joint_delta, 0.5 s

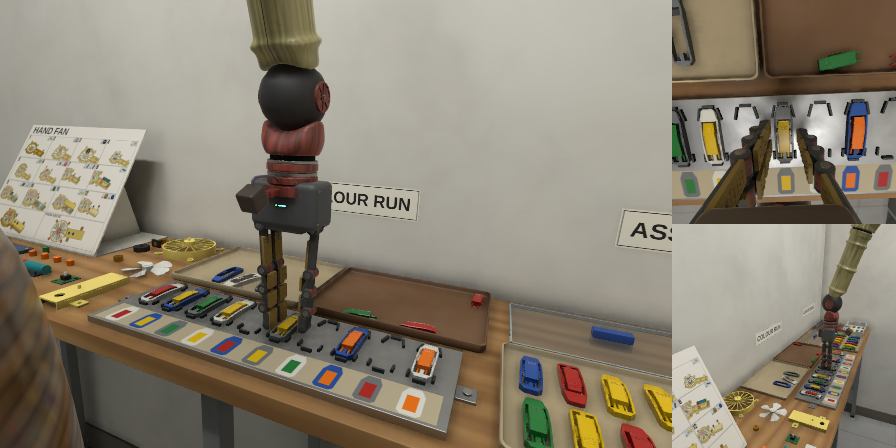R joints 3 20 43 99 0 18 -3, 498 -20 34, -1 0 -100, 0 -100 0, 32. Torso joints 288. Base. Camera 85 -257 267, 90 38 -22, 40 -92 4

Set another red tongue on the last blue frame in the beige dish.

R510478487509497524490517
